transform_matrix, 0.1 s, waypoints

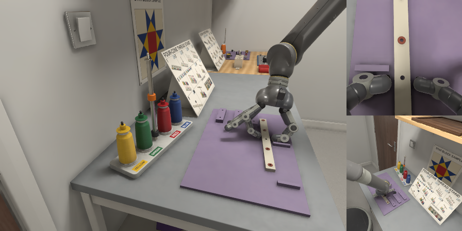R 449 -152 16, 9 47 -88, 100 -1 10, 31, tips 0 -31 157, 30 121 161, 0 24 160, -30 124 157. Base. Camera 511 503 404, 33 -83 -44, -94 -35 -4
matrix: -0.036 0.995 0.092 0.449 0.885 -0.011 0.466 -0.152 0.465 0.098 -0.880 0.016; gripper: 0.031; thumb: 0.000 -0.031 0.157; index: 0.030 0.121 0.161; middle: 0.000 0.024 0.160; ring: -0.030 0.124 0.157
base: 0.000 0.000 0.000

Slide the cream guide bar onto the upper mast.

matrix: -0.030 0.995 0.095 0.446 0.885 -0.018 0.466 -0.151 0.465 0.098 -0.880 0.014; gripper: 0.026; thumb: 0.000 -0.031 0.158; index: 0.030 0.124 0.157; middle: 0.000 0.017 0.160; ring: -0.030 0.125 0.157
